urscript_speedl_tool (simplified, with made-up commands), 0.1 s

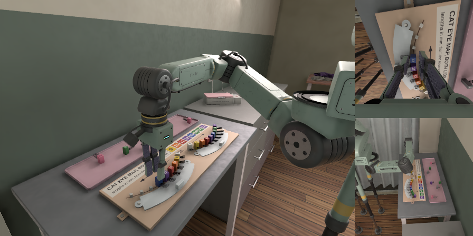R -55 337 433, 0 100 0, -73 0 69, 24. Base. Camera 391, 0 38 92, 100 -1 0

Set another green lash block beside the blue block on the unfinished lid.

speedl(in_tool([-0.032, 0.092, -0.027, 0.00, 0.01, -0.83]), a=5)
rq_move(205)
set_base([0.000, 0.000, 0.00])
